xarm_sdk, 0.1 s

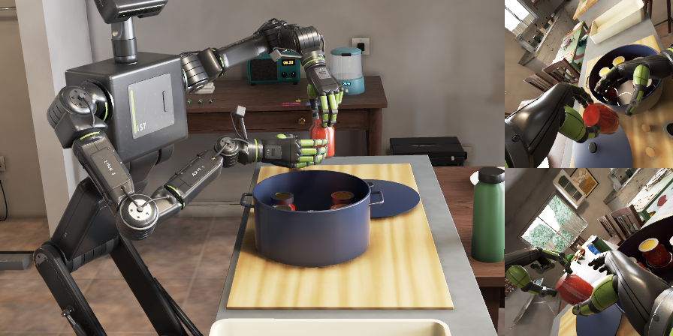R 461 196 1035, 15 98 -9, 99 -15 0, 86, tips 15 -4 124, 21 97 125, 4 97 125, -13 98 121, -28 98 106. L 464 257 1075, 1 0 -100, -86 51 -1, 44, tips 15 -17 124, 24 -76 126, 7 -77 125, -10 -43 56, -22 -42 51. Base. Camera 1488 -1437 1634, -56 76 -33, 81 58 -5
right.set_servo_cartesian([460.7, 195.8, 1034.5, 179.7, -84.8, 81.6])
right.set_gripper_position(763)
right.move_thumb(15.3, -3.9, 124.3)
right.move_index(20.7, 97.2, 125.2)
right.move_middle(3.9, 97.1, 125.3)
right.move_ring(-12.7, 98.0, 121.2)
right.move_little(-27.9, 98.3, 105.5)
left.set_servo_cartesian([464.3, 256.7, 1075.2, -179.5, 0.1, -120.7])
left.set_gripper_position(389)
left.move_thumb(14.8, -17.4, 124.4)
left.move_index(24.4, -76.1, 125.6)
left.move_middle(6.8, -76.6, 125.4)
left.move_ring(-10.1, -43.4, 55.7)
left.move_little(-22.1, -41.6, 50.6)
base.move(0.0, 0.0, 0.0)

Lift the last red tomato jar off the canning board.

right.set_servo_cartesian([460.8, 194.5, 1034.8, 178.5, -84.8, 83.0])
right.set_gripper_position(765)
right.move_thumb(15.4, -4.2, 124.5)
right.move_middle(3.9, 97.4, 125.1)
right.move_ring(-12.6, 98.2, 121.2)
right.move_little(-28.0, 98.5, 105.6)
left.set_servo_cartesian([464.1, 256.1, 1077.4, -179.6, 0.2, -120.5])
left.set_gripper_position(257)
left.move_thumb(16.0, -35.3, 121.2)
left.move_index(22.5, -67.2, 124.2)
left.move_middle(6.4, -67.3, 123.0)
left.move_ring(-10.4, -42.8, 55.9)
left.move_little(-21.7, -41.6, 50.6)
base.move(0.1, -0.2, 0.0)
